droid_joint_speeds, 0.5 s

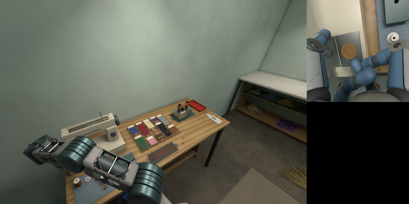R joints -17 -32 61 54 35 62 -113, 630 358 80, 18 -20 -96, -63 73 -27, 62, tips 0 -90 158, 21 0 125, 0 -9 141, 23 0 98. Torso joints 590. Base. Camera 20 124 803, 75 -38 -54, -45 -89 0

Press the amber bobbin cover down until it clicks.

[0.36, -0.10, -0.04, -0.21, -1.52, 0.32, 1.14, 0.61, 0.000, 0.000, 0.000, 0.000, 0.000, 0.000, 0.000, 0.000, 0.000, 0.000, 0.000, 0.000, -0.002, 0.000, 0.000, 0.000]
